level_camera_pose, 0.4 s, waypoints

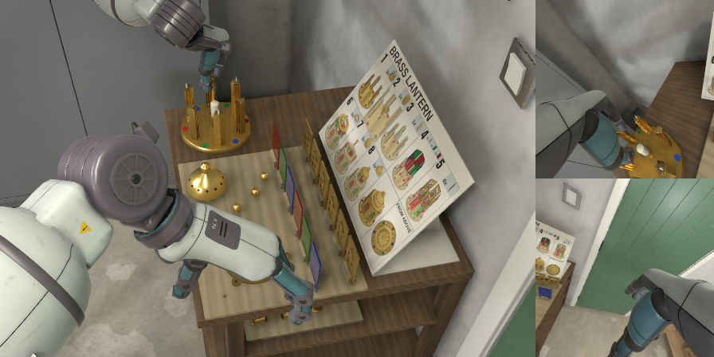R -22 681 405, 0 100 -1, 99 0 -13, 119, tips 21 -14 152, 30 130 154, 6 130 155. L -108 948 1132, -3 100 -1, -31 -2 -95, 20, tips 21 -30 153, 22 -86 155, 9 -54 93. Base. Camera 1109, 1 75 66, 100 -2 0
R495670351500600499599500487119t500500500i500500500m500500500 L473737533497600499469498405020t500500500i500500500m500500500 B500500500

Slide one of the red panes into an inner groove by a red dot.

L473737533497600499469498405103t500540500i504460500m497442561
